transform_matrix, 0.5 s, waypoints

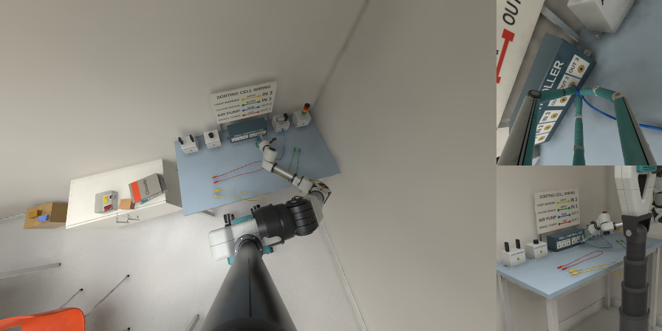R 647 -282 46, 78 -2 -62, -62 1 -78, 7, tips 0 -14 200, 7 3 198, -7 3 198. Base. Camera 29 -24 1179, 35 -9 -93, -27 -96 0
matrix: -0.023 -0.623 0.782 0.647 -1.000 0.012 -0.019 -0.282 0.002 -0.782 -0.623 0.046; gripper: 0.007; thumb: 0.000 -0.014 0.200; index: 0.007 0.003 0.198; middle: -0.007 0.003 0.198
base: 0.000 0.000 0.000

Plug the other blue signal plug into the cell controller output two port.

matrix: -0.022 -0.622 0.783 0.657 -1.000 0.011 -0.019 -0.282 0.003 -0.783 -0.622 0.050; gripper: 0.000; thumb: 0.000 -0.014 0.199; index: -0.007 0.001 0.193; middle: 0.006 0.000 0.193
